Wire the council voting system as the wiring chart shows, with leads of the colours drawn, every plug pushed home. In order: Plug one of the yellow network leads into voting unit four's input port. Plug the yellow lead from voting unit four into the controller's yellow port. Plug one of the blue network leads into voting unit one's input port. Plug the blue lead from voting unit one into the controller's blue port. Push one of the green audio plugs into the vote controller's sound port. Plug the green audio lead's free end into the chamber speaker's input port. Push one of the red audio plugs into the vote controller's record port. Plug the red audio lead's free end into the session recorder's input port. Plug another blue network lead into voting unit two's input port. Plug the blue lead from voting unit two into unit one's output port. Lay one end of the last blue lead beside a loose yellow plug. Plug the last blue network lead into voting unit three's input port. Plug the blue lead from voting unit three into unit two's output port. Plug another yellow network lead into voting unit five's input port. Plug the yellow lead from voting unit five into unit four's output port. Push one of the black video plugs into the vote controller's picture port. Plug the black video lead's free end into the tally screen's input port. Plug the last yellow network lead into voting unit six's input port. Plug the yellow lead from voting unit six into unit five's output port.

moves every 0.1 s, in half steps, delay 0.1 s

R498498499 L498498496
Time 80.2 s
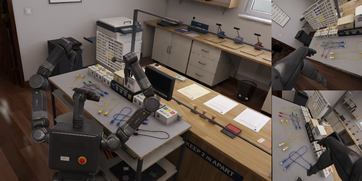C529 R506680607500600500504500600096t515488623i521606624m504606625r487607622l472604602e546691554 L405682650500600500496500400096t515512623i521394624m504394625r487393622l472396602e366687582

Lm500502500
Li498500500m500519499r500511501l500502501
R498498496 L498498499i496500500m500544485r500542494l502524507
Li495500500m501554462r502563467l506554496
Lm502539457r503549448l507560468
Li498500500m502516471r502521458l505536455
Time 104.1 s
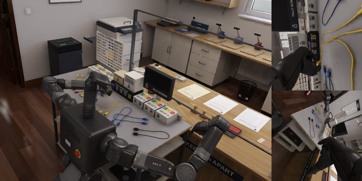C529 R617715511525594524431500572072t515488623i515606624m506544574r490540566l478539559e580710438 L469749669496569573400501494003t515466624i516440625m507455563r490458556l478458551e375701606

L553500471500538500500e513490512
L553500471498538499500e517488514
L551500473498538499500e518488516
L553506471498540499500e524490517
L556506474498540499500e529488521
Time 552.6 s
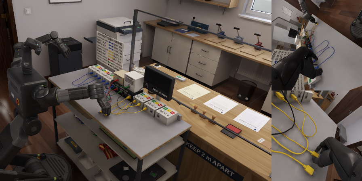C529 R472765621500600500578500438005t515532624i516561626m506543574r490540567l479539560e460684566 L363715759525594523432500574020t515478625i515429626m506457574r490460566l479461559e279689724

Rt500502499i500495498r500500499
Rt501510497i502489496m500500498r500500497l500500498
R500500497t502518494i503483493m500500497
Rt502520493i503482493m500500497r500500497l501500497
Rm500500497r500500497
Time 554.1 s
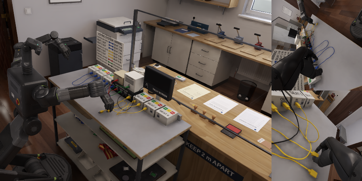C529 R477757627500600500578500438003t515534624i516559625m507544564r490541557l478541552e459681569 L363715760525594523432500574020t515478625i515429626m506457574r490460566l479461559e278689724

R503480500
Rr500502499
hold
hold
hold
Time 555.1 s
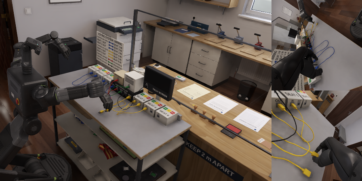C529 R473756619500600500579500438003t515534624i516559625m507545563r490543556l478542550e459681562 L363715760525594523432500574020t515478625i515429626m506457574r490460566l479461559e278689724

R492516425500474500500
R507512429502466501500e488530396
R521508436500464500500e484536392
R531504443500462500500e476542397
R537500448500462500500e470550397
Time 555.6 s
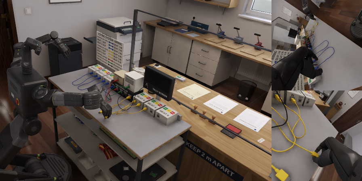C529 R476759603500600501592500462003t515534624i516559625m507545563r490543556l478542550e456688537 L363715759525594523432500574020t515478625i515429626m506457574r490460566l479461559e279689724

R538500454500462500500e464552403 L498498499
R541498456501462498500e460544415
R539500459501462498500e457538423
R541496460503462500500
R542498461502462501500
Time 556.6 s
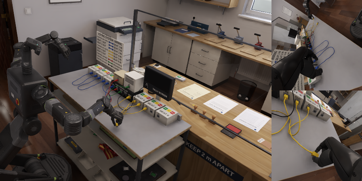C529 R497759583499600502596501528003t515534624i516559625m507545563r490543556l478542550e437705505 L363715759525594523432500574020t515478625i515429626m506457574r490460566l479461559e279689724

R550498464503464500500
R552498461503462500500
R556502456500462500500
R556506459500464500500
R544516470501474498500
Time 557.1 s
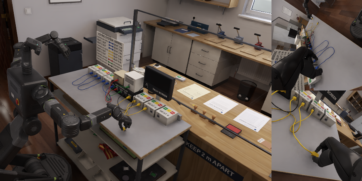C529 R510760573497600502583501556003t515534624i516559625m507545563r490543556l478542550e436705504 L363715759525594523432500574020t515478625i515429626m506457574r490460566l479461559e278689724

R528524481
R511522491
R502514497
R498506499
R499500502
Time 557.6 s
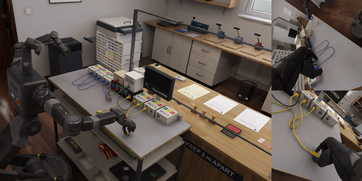C529 R514765570498600503579500561003t515534624i516559625m507545563r490543556l478542550e437705505 L363715759525594523432500574020t515478625i515429626m506457574r490460566l479461559e278689724

hold
R499498502500498500500
hold
hold
R498498499
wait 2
R499498502
hold
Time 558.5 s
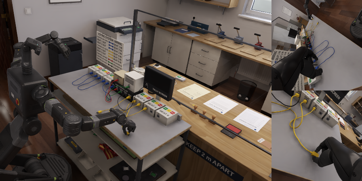C529 R514765571498600503579500561003t515534624i516559625m507545563r490543556l478542550e437705506 L363715759525594523432500574020t515478625i515429626m506457574r490460566l479461559e279689724

hold
R496500502487500491500t502514495i502486495
R495500504477500481500t502511497i502489497
R494498505470500476500t502509497i501491497
R494500505472500477500t501507498i501493498
R494502505471500479500t501506498i501494498
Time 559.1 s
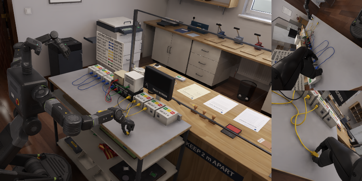C529 R514765571512598485579500561004t516533624i516559625m507545563r490543556l478542550e437705506 L363715759525594523432500574020t515478625i515429626m506457574r490460566l479461559e278689724

R497502505469500478500t501505499m500500501r500500501l501500501
R497502505470500476500i501495499r500499502l501499502
R497502505470500476500t500505499m500499502
R495504504470500476500t500505499i500496499m500499502r500499502l500499502
R497504505469500478500t500504499m500500502
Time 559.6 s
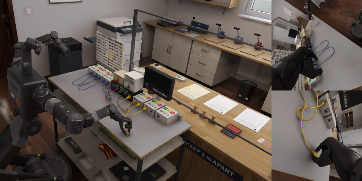C529 R514765571531586460579500561004t516533624i516560626m507544565r490542558l479541553e441703509 L363715759525594523432500574020t515478625i515429626m506457574r490460566l479461559e279689724

R495504504471500479500m500500502r500500501
R497504505470500476500r500500501l501500501
R498504503470500476500
R498504503474500479500m500500501
R497502500482500487500
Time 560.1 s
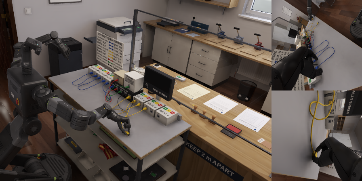C529 R514765571546566441579500561004t516533624i516560626m507544567r490542560l479541554e447703516 L363715759525594523432500574020t515478625i515429626m506457574r490460566l479461559e279689724

Ri501496499r500500501
hold
hold
Rt500509497i501491497m500500501l500500501
R499496502t501515495i502485494m499500500r500500499l500500499
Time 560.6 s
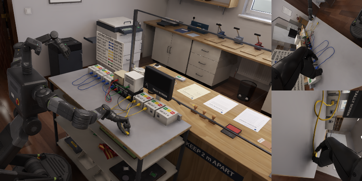C529 R513765571547563439579500561004t516533624i516560626m507544567r490542560l479541554e447703517 L363715759525594523432500574020t515478625i515429626m506457574r490460566l479461559e278689724

R499492502t501519493i503481492m500500498r500500498
R500484500m500500497r500501497l500501498
R500472497i503482493m500500497l500501498
R498464499r500501498
R498460499m500501498
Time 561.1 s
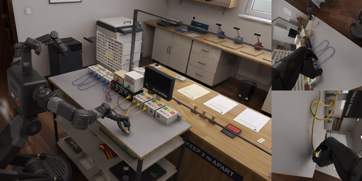C529 R513761572547563439579500561003t515534624i516559625m507544564r490543557l478542552e446702516 L363715759525594523432500574020t515478625i515429626m506457574r490460566l479461559e279689724

R498464499
R500472500
R500482500
hold
R498496499
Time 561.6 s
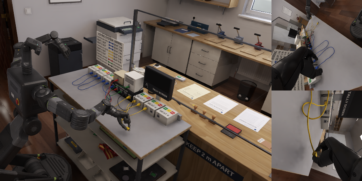C529 R513755572547563439579500561003t515534624i516559625m507545563r490543557l478542552e445702515 L363715759525594523432500574020t515478625i515429626m506457574r490460566l479461559e279689724

hold
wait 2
B500494500
B501485500
B501473500
B501463500
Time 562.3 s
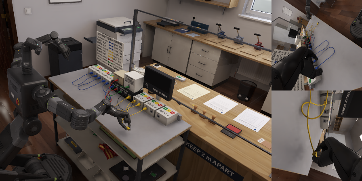C529 R515754570548563439579500561003t515534624i516559625m507545563r490543557l478542552e449702511 L365715757525594523432500573020t515478625i515429626m506457574r490460566l479461559e283689720

B502453499
B502447499
R500498500 B502441499
B502438500
B503436499
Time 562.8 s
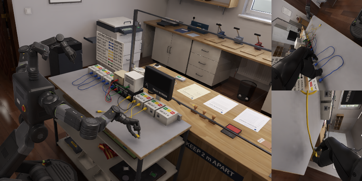C529 R535755549547563439579500561003t515534624i516559625m507545563r490543557l478542552e469702490 L385715737525594523433500574020t515478625i515429626m506457574r490460566l479461559e303689699

B503437499
B502440499
B502444500
B502451500
B502459500
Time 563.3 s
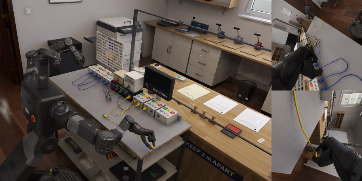C529 R558755526547564439579500561003t515534624i516559625m507545563r490543557l478542552e491702468 L408715714525594523433500574020t515478625i515429626m506457574r490460566l479461559e325689678

B501470499
B500481499
B500492500
hold
hold
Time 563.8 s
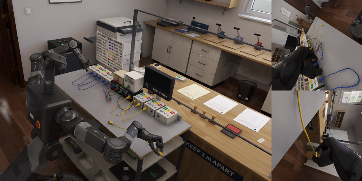C529 R565755517547563439579500561003t515534624i516559625m507545563r490543557l478542552e497702461 L416715706525594523433500574020t515478625i515429626m506457574r490460566l479461559e331689671

hold
hold
hold
hold
hold
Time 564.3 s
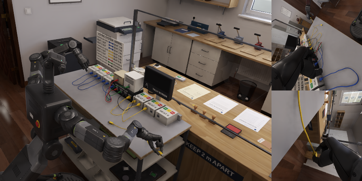C529 R565755518547563439579500561003t515534624i516559625m507545563r490543557l478542552e497702461 L416715706525594523433500574020t515478625i515429626m506457574r490460566l479461559e331689671

hold
R504494505500494500500
R509492511500488500500
R514488518501482498500
R516486522501476498500
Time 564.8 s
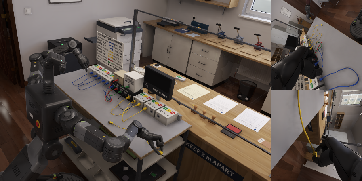C529 R567754519550563441576500565003t515534624i516559625m507545563r490543557l478542552e496702461 L416715706525594523433500574020t515478625i515429626m506457574r490460566l479461559e331689671

R520482527501470498500
R521480532503464500500
R520480537503462500500
R518482537503462500500
R518484537502462497500
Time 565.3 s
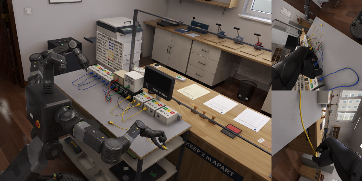C529 R572750528565564458555499584003t515534624i516559625m507545563r490543557l478542552e495702459 L415715706525594523433500574020t515478625i515429626m506457574r490460566l479461559e331689671

R516484536502462497500
R514486535501462498500
R512488535503462500500
R510492541503462500500
R510492549503462500500
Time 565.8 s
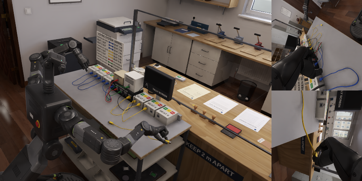C529 R577747540576563486521497598003t515534624i516559625m507545563r490543557l478542552e495702459 L415715706525594523433500574020t515478625i515429626m506457574r490460566l479461559e331689671

R506492556500462500500
R503492558500462500500
R497492562500462500500
R495492563500462500500
R490494559500462500500
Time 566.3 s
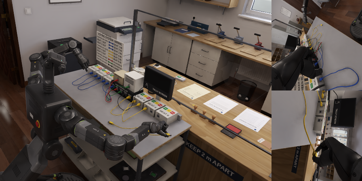C529 R578745556577563511488497599003t515534624i516559625m507545563r490543557l478542552e500699466 L416715706525594523433500574020t515478625i515429626m506457574r490460566l479461559e331689671

R485496558500462500500
R479498561500462500500
R468500566502462501500
R456506572499462504500
R447514578497462505500
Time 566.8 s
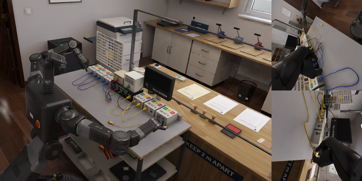C529 R573746571569564533460496591003t515534624i516559625m507545563r490543557l478542552e505701475 L416715706525594523433500574020t515478625i515429626m506457574r490460566l479461559e331689671

R443520583497464505500e525508555
R445526581498466506500e522512555
R451530583498468506500e524516566
R461534583498472503500
R479528581499480502500
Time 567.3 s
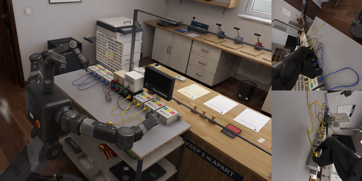C529 R558753596552568551433496574003t515534624i516559625m507545563r490543557l478542552e511705490 L416715706525594523433500574020t515478625i515429626m506457574r490460566l479461559e331689671

R499524573498486499500
R518512557
R528502540
R524498522
R515496510
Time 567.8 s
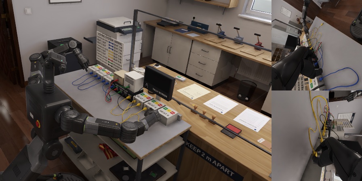C529 R562757609549568554428497569003t515534624i516559625m507545563r490543557l478542552e514709506 L416715707525594523433500574020t515478625i515429626m506457574r490460566l479461559e331689671

R506498502
R503498500
hold
hold
hold
R505498503
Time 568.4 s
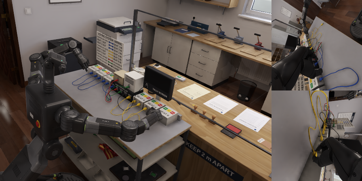C529 R563757610549568554428497570003t515534624i516559625m507545563r490543557l478542552e514710508 L415715706525594523433500574020t515478625i515429626m506457574r490460566l479461559e331689671

R509498509501504498500
R510498510
R509498509
R508496506
R508496506
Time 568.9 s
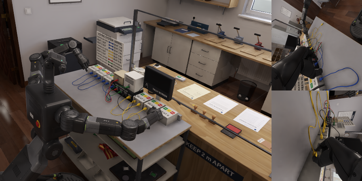C529 R565757613551568553429497571003t515534624i516559625m507545563r490543557l478542552e514710511 L416715706525594523433500574020t515478625i515429626m506457574r490460566l479461559e331689671

R508498506
R507498505
R507498505
hold
hold
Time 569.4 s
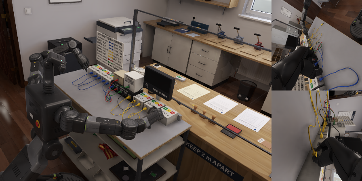C529 R566757614551568553429497571003t516534624i516559625m507545563r490543557l478542552e514711514 L415715706525594523433500574020t515478625i515429626m506457574r490460566l479461559e331689671

hold
hold
R509496501t502522492i504478491r499500499l500500499
R513498502t503529487i506471486
R518500503t503530486i506470484
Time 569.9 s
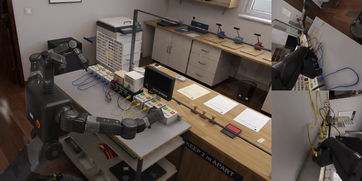C529 R567757614550568553429497570003t516535623i516559625m507545563r490543556l478542551e514711515 L415715706525594523433500574020t515478625i515429626m506457574r490460566l479461559e331689671

R521500505t503530486i506469484
R524500505t502530486
R527500504
R523502502e497512518
R520500502e497514515
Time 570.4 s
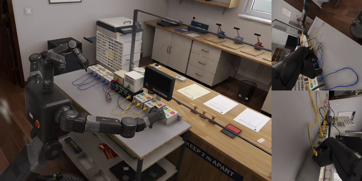C529 R569757615550568554428497570001t517537623i516560625m507545563r489543556l478542551e513712518 L415715706525594523433500574020t515478625i515429626m506457574r490460566l479461559e331689671

R518502506
R514502508
hold
hold
hold
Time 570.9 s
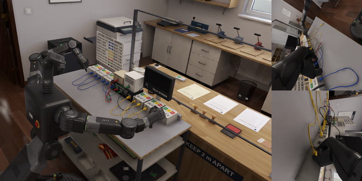C529 R569757615550568553429497570001t517536623i516560625m507545563r489543556l478542551e513713518 L415715706525594523433500574020t515478625i515429626m506457574r490460566l479461559e331689671

R508500503t500515495i503482494 L503504495499492502500t500497500i500503500
R500498500500500500500t500501500i500499500 L503510490499484502500t500492498i501508498m500500499r500500499l500499499
R500498500t500499500i500501500 L503514482498474503500t500497499i500503499m500500501r499500500l500499500
R498496499t500499500i500501500 L501516478496468502500t499501500i499499500r500500501
R488484489t500499499i500502499 L497516476496464502500l500500501
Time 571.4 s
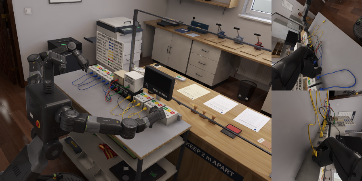C529 R569757615550568553429497570005t517534623i515562626m507545563r489543556l478542551e513713517 L415718703519595525421500562014t515474624i515432625m506457574r490460566l478460559e326691670

R476468475t500498499 L496516475496462502500
R466452458498502503500t499492500i499508500m500498503r500500503l500499503 L496514475496462502500
R462442443493502507500t498490501i499508500m500499503r500499504 L496516475496460502500
R466440431487502511500i500506500m500499507r500498507l501498506e498450434 L499516477494460501500
R473440424485502514500t499496501m500500506e493450438 L500516480494462501500
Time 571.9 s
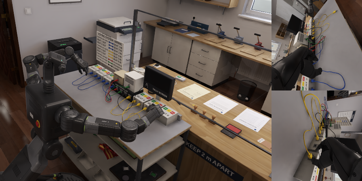C529 R561746604548573549430498571018t516524624i515571625m507544567r490541561l478540555e514705502 L414723698508596526405500532017t515476624i515431625m506457575r490460566l478461560e319694667

R477440419484502516500m500500506r500501503l500500503e491456444 L500516480494462501500
R479438416483502517500m499500504r500500502l500500502 L497514480496460499500
R480440417483502517500 L497514480496460499500
R482440416483502517500r500499502 L497514480496462499500
R482440416483502517500l501500501 L498516482494462501500
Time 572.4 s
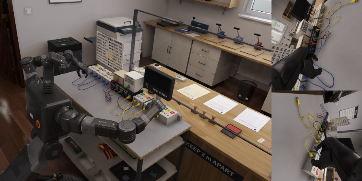C529 R555732583538585537432499573020t515522624i515572625m506543574r490541565l478539559e510696488 L414727693500597524400500498017t515476624i515431625m506457575r490460566l478461560e316695665

R482440416483502517500 L498514482494460501500
R483442417484502516500 L498514482496460499500
R485444421485502514500e485478472 L498514482496462499500
R487452432487502511500e490480480 L497514483494460498500
R487462449491500509500e492486484 L497512483495460497500e504494501
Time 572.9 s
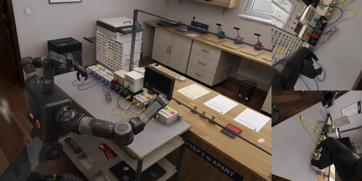C529 R551718563528592526433500574020t515522624i515572625m506543574r490540566l479539559e507691480 L413731689493598518407500464017t515476624i515431625m506457575r490460566l478461560e316695665

R492478467494500505500 L497516483495460497500e508494503
R496482482 L499512484497462498500
L497516483494462498500
R498496499499500502500 L497514483495460497500
L497514483495460497500
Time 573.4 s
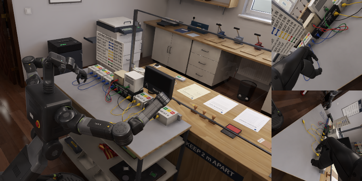C529 R550715558526594523433500574020t515522624i515572625m506543574r490540566l479539559e506691478 L413735684491599511425500434017t515476624i515431625m506457575r490460566l478461560e319693667

L497514483497462498500
L496514482498460496500
L494514484498460496500
L496516482496460495500
L497516483496462495500
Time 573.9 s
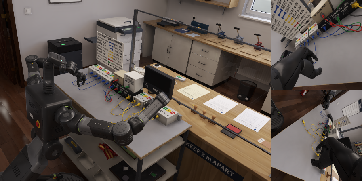C529 R549715558525594523433500574020t515522624i515572625m506543574r490540566l479539559e506691479 L412739680492600505452500412017t515476624i515431625m506457575r490460566l478461560e325692669

L496516482498462496500e532486510
L496516482498462496500e535484510
L497516480499460494500
L495518479498460496500
L495518479498460496500
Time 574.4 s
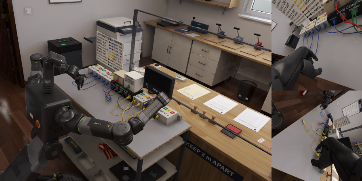C529 R549715558525594523433500574020t515522624i515572625m506543574r490540566l479539559e506690478 L411744675495600501484500401017t515476624i515431625m506457575r490460566l478461560e333689672

L495518479499460494500
L493518478501462496500
L493518478501464496500
L495516479501470496500e533494506
L497514483500476497500
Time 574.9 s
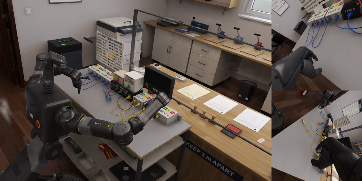C529 R550715558525594523433500574020t515522624i515572625m506543574r490540566l479539559e506690478 L410749669500600500518500402017t515476624i515431625m506457575r490460566l478461560e343689674

L497508490498484499500
L496504495500490500500
L497500498
L498500499500500500500
hold
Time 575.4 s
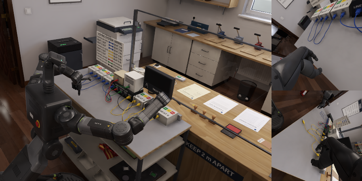C529 R550715558525594523433500574020t515522624i515572625m506543574r490540566l479539559e506690478 L410750668500600500524500403017t515476624i515431625m506457575r490460566l478461560e346689675

hold
L497498500
hold
hold
L496498502
hold
L496500502
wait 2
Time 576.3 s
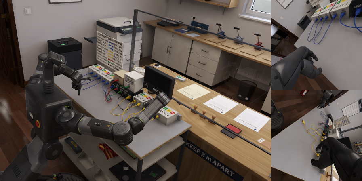C529 R550715558525594523433500574020t515522624i515572625m506543574r490540566l479539559e506690478 L410750669500600500524500403017t515476624i515431625m506457575r490460566l478461560e345689675

hold
B500498500
B500492500
B500484500
B500475500
B499467500
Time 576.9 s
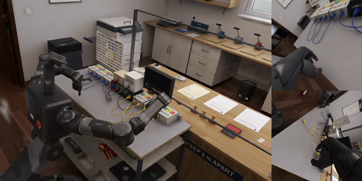C529 R553715554525594522433500574020t515522624i515572625m506543574r490540566l479539559e510690474 L413751665500600500524500403017t515476624i515431625m506457575r490460566l478461560e349689670

B499459500
L501496496 B499453500
B499447500
B499443500
B499440500
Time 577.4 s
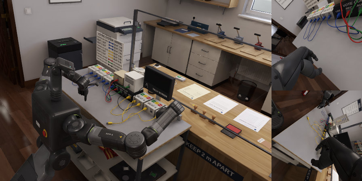C529 R570715534525594523433500574020t515522624i515572625m506543574r490540566l479539559e527690455 L431750645500600500524500403017t515476624i515431625m506457575r490460566l478461560e366689651

B499436500
B499434500
B499435500
B499436499
B499438499
